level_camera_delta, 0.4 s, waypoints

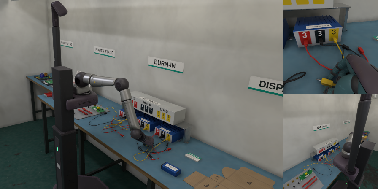R 88 872 1540, -11 82 56, 98 0 19, 7, tips 15 31 125, 15 63 125, 6 43 74, -10 40 66, -22 39 60. Base. Camera 887, 2 29 96, 100 -5 0

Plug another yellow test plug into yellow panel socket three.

R500497501500500500493t500506500i500493500m500500500r500500499l500500499 B500500500
